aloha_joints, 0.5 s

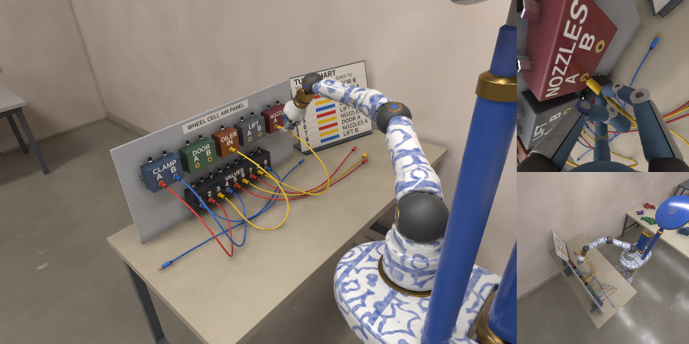R joints 56 72 85 56 108 -60 0, 734 -282 226, 58 0 -82, -82 0 -58, 15, tips 0 28 103, 10 1 143, -9 1 143. Torso joints 576. Base. Camera -171 672 814, 65 -57 -51, -70 -71 -9
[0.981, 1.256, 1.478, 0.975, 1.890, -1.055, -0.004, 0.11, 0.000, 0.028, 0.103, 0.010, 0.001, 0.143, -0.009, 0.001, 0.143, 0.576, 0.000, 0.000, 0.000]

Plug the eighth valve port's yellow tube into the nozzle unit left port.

[0.840, 1.284, 1.473, 0.739, 1.900, -1.102, -0.105, 0.04, 0.000, 0.028, 0.103, -0.005, 0.000, 0.136, 0.005, 0.000, 0.135, 0.576, 0.000, 0.000, 0.000]
